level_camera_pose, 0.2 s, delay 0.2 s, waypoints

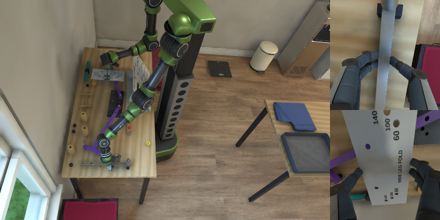R -226 1544 1397, -1 100 -2, 2 -2 -100, 98, tips 0 -57 146, 12 59 147, -12 59 147. L -109 1613 676, 24 97 9, 5 8 -100, 15, tips 0 15 144, 12 -17 146, -12 -17 146. Base. Camera 2446, 12 81 58, 99 -15 0
R444886599499600498502498400098t500500500i500500500m500500500 L473903419524597509505508400015t500500500i500500500m500500500 B500500500

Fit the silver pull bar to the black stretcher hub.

R444885599499600499503499400083t500539496i500467499m500466499 L475896423523597510507508401000t500470482i500527488m500525488
